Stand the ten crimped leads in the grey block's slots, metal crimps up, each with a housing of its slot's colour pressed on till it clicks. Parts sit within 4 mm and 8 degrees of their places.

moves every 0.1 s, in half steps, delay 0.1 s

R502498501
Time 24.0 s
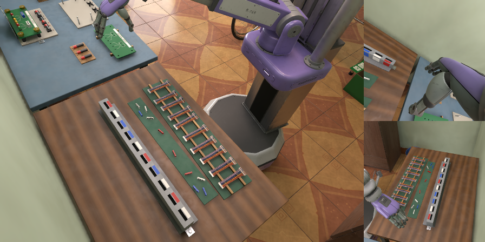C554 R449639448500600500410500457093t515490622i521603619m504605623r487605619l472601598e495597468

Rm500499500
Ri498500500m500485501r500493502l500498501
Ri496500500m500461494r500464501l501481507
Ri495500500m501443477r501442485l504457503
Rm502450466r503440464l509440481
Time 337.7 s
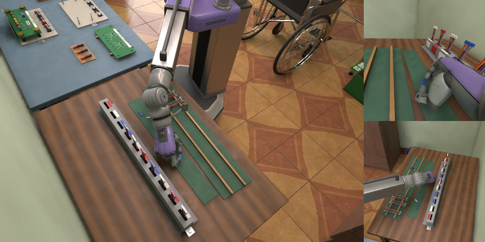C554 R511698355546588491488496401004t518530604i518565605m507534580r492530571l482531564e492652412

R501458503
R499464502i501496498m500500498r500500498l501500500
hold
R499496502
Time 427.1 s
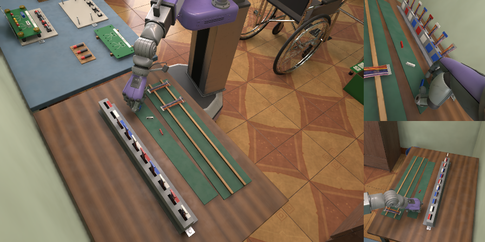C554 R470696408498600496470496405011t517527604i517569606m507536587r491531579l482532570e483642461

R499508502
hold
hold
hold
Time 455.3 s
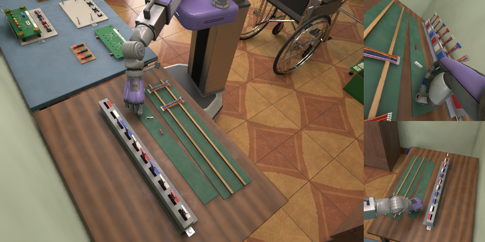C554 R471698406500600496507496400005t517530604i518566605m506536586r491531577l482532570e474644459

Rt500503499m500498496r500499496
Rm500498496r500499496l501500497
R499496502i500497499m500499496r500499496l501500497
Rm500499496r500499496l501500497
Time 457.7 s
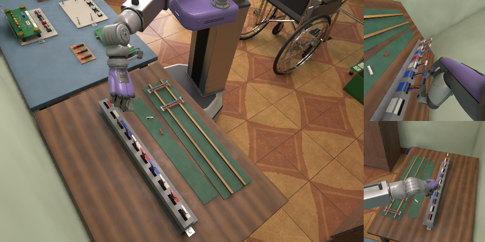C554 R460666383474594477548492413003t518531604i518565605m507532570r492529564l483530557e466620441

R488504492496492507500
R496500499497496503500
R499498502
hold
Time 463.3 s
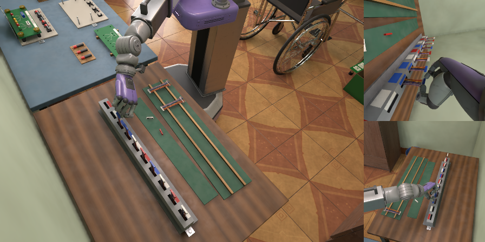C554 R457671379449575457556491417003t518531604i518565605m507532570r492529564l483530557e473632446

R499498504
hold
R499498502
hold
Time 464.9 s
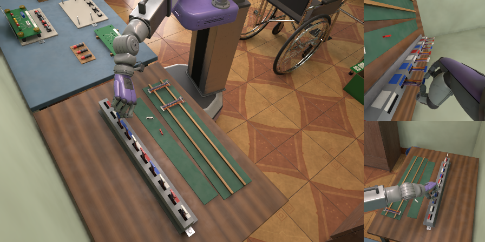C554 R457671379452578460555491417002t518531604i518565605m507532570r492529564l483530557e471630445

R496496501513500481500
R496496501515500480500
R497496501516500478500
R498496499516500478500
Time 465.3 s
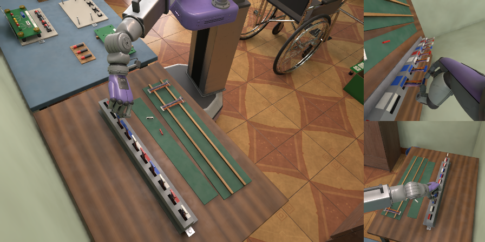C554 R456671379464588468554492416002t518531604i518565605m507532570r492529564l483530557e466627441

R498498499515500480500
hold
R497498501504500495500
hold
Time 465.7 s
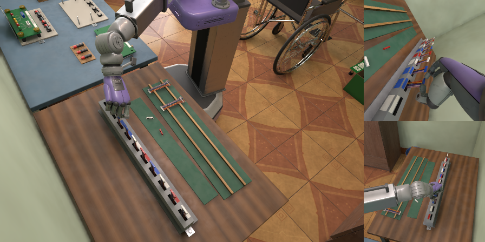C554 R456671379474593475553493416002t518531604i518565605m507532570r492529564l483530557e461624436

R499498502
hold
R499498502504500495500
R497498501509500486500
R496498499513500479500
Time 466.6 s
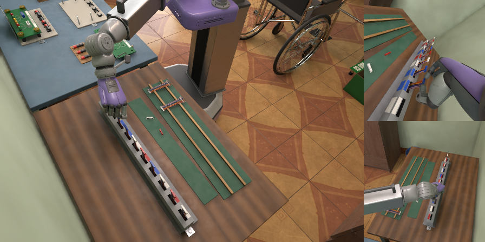C554 R456671379488598486552494415002t518531604i518565605m507532570r492529564l483530557e455623431

R498496499516500478500
R500496500511500485500
R499498502507500492500
hold
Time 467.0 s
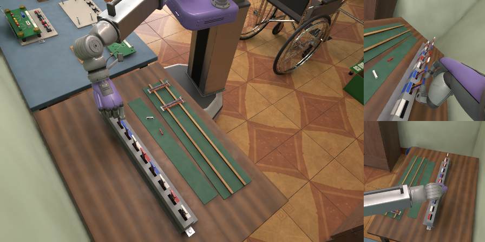C554 R456671379501600495552496414002t518531604i518565605m507532570r492529564l483530557e449622426

R499498502
hold
hold
hold
R499498502503500491500
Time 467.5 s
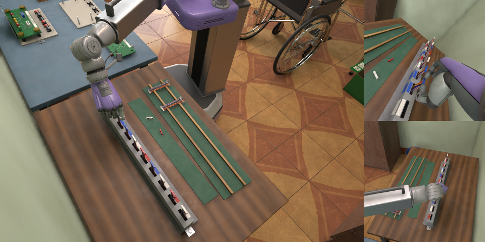C554 R456671379503600497551496414002t518531604i518565605m507532570r492529564l483530557e448622425

R499498502510502484500
R497498501513502481500
R498498499512500483500
R497498501509500486500
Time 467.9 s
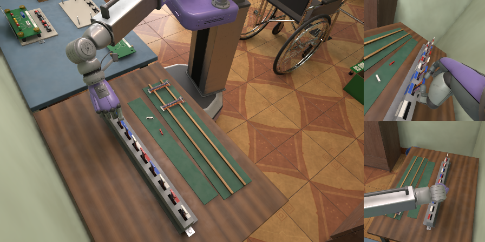C554 R457671379512599503550496414002t518531604i518565605m507532570r492529564l483530557e445623423

R497498501508500490500
R499500502504500493500
hold
hold
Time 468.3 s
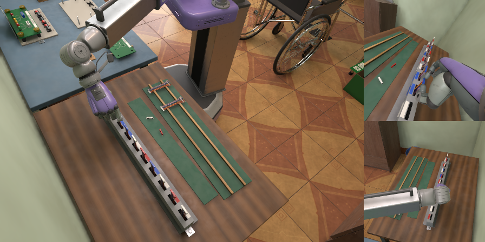C554 R456672379519598507550497414002t518531604i518565605m507532570r492529564l483530557e441623420

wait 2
R501500503
R501504503
R501508503
R499512502
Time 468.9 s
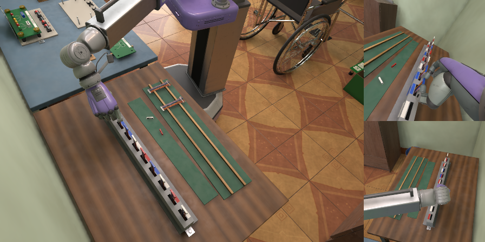C554 R456672379519598507550497414003t518531604i518565605m507532570r492529564l483530557e441624420

R499516502
R499520502
Rt499509496i501492497
R499516502t500512495i502490496
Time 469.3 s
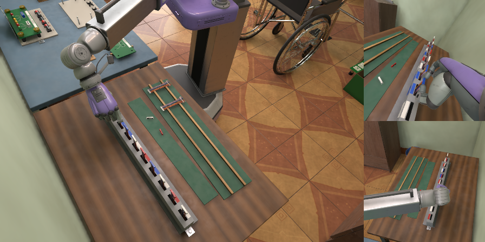C554 R456673379519598507550496414003t518530604i518565603m507532570r492529564l483530557e441625420

R499510502t500514494i502487495
R499502502t501516493i503485494
R501494503t501517492i503485493
R501488503
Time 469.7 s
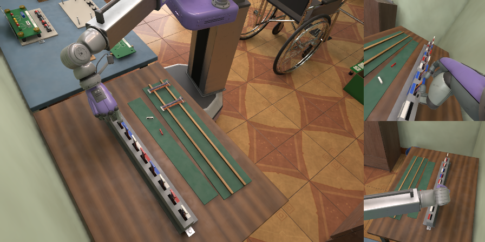C554 R456673379519598507550496414003t518530604i519564604m507532570r492529564l483530557e441625420

R501480503t501515493i501486493
R499476504t501513493i501487493
R499480502t501512494
Rt501511495i502489494
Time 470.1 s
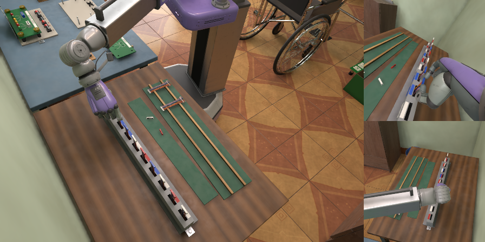C554 R456670379519598507550497414002t518531604i518565605m507532570r492529564l483530557e441623420

R501496503t501510495
Ri502490495
Rt501509495
Rt501509496
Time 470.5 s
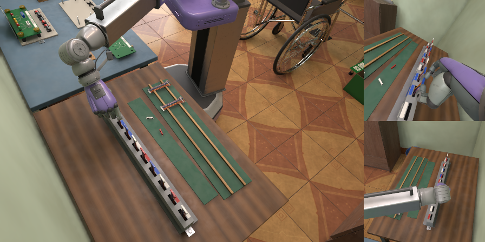C554 R456669379519598507550497414002t518531605i518565605m507532570r492529564l483530557e441622420

Ri502491495
R501498503497500501500t501508496
R501496503492498512500
R503494505484496522500
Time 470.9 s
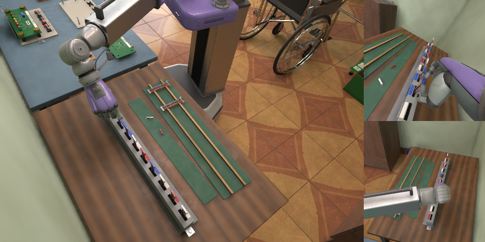C554 R456669379518598506550496414002t518531605i519565605m507532570r492529564l483530557e441622420

R504492506480494529500
R506492506477496530500
R506492506477498532500
R506492508477498532500
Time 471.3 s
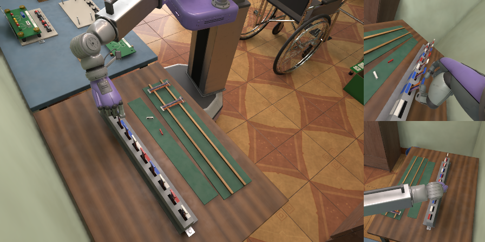C554 R456669379500600494554495416002t518531605i519565605m507532570r492529564l483530557e448620425

R508494507474500533500
R508494507475500532500
R506494508480500527500
R504492506487500519500
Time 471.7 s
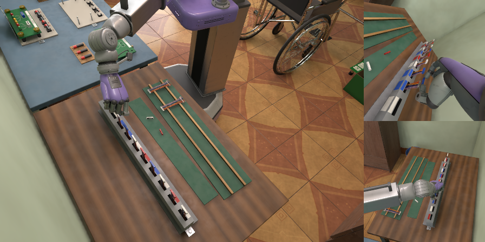C554 R457668379481596480555493417002t518531605i519565605m507532570r492529564l483530557e458621434

hold
R501496503497500503500
hold
hold
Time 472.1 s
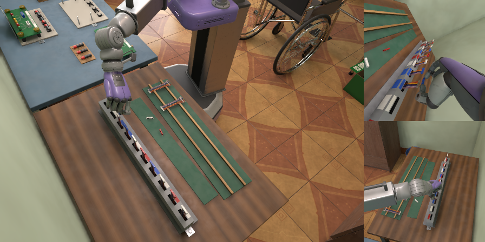C554 R457667379473593474556493417002t518531605i519565605m507532570r492529564l483530557e462621437

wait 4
R513498513504506495500
R525502527505512491500
R532510542509520486500
R533522551511524480500
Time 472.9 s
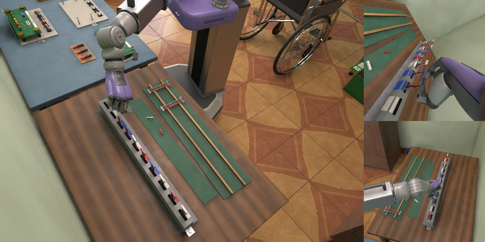C554 R459667382474594477553493415002t518531605i519565605m507532570r492529564l483530557e464621439

R531536559514528477500
R530548563512528477500
R525558563511528479500
R522562560510526478500
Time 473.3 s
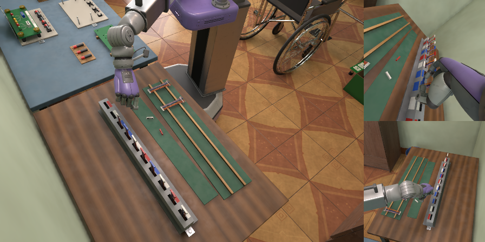C554 R466674392485598488536494407002t518531605i519565605m507532570r492529564l483530557e469625447

R516562554510524478500
R510558546507524479500
R506552534504522480500
R504546525504520482500
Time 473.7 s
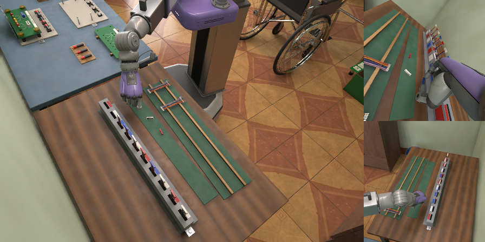C554 R469686403497600495519495402002t518531605i519565605m507532570r492529564l483530557e471635456

R501536515503516484500
R501530511504514487500t501508497
R498516506
R499506502501504498500
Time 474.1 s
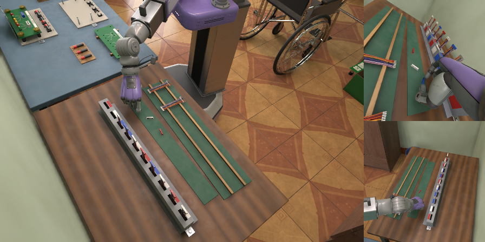C554 R470694406508600497507496400002t518531605i519565605m507532570r492529564l483530557e470641459

hold
hold
hold
hold
Rt501508497
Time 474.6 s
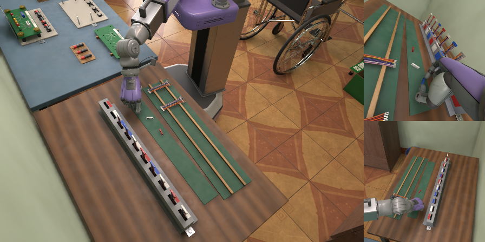C554 R470695406509600497505497400002t518531605i519564604m507532570r492529564l483530557e470642458

hold
hold
R501504503
R501508503t500507496i500493496
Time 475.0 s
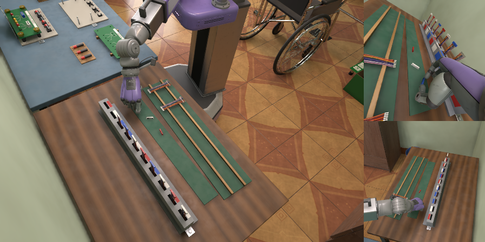C554 R470695406509600497505497400003t519530606i519564604m507532570r492529564l483530557e470642458

R499510502
R499508502i501493497
hold
R501502503t500506498i501495498
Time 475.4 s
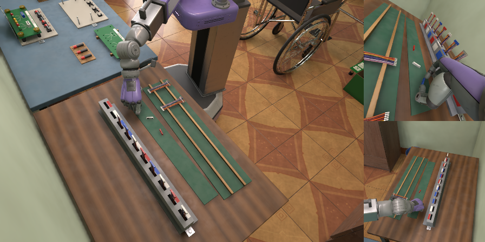C554 R470697406509600497505497400003t518530605i518564604m507532570r492529564l483530557e470644459

Rt500502499i500498499l500501500
Rt500499500i500500499r500500501l499500500
Ri500501500r500500501l500499500
Rt500498500r500499500l501500500
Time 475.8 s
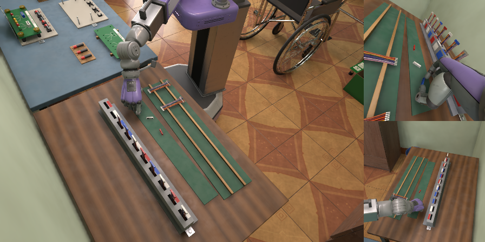C554 R470698406509600497505497400003t518530605i518564604m507532570r492529565l482531557e470644459

Rt500497500i499503501m500500503r500500503l501500503
Ri499504501m500502509r500500505l500501509
Rt499498499m500502509r499502509l500500506
Rm500502507l500500506
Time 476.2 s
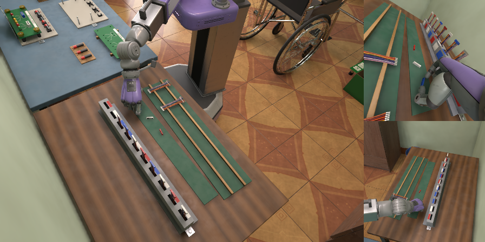C554 R470698407509600497505497400007t518527605i518567605m507532574r493528568l483530560e470644459

R499492502r499502505l500501506
R499486502m500501503
R499472502m500501503r500501503l500502504
R499466502m500501503l500501502
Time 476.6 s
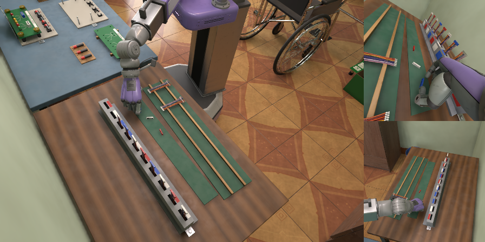C554 R470696407509600497505497400010t517526604i517569605m507534581r491531577l482531568e470643459

R499472502m500501503l500501502
Rm499501503
Rm499501503
Rl500500501
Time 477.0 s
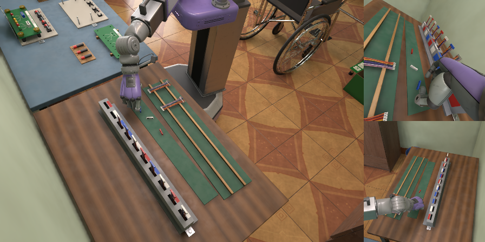C554 R470692407509600497505497400011t517526604i517569605m506536586r492531578l482532570e470640459

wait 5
R504502501497498509500
R508506503496494518500
R509512503
R503516503500498506500
